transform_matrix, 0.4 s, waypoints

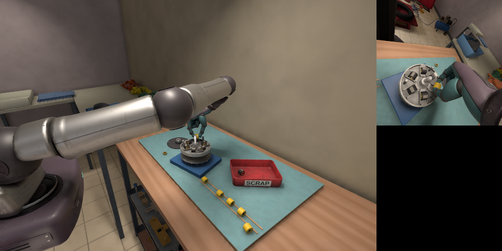R 587 209 132, 0 0 -100, -81 58 0, 4, tips 15 33 124, 16 59 125, 7 45 63, -10 42 56, -22 42 51. Base. Camera 273 -457 502, 35 84 -41, 92 -40 -3
matrix: -0.580 -0.815 -0.001 0.587 -0.815 0.580 0.000 0.209 0.000 0.000 -1.000 0.132; gripper: 0.004; thumb: 0.015 0.033 0.124; index: 0.016 0.059 0.125; middle: 0.007 0.045 0.063; ring: -0.010 0.042 0.056; little: -0.022 0.042 0.051
base: 0.000 0.000 0.000

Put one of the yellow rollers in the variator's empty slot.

matrix: -0.581 -0.814 0.000 0.587 -0.814 0.581 0.000 0.207 0.000 0.000 -1.000 0.129; gripper: 0.000; thumb: 0.016 0.047 0.119; index: 0.017 0.047 0.121; middle: 0.006 0.045 0.063; ring: -0.010 0.041 0.057; little: -0.021 0.041 0.051
